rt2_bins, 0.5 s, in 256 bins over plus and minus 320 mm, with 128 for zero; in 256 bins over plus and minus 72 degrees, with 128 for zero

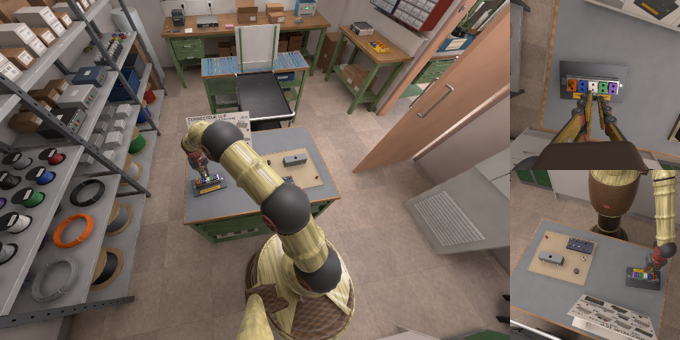R 622 357 140, -2 -1 -100, 26 -97 1, 10. Base. Camera 48 183 1027, 52 -12 -85, -22 -98 1

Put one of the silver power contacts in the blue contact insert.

0 132 140 124 128 128 128 245 128 128 128
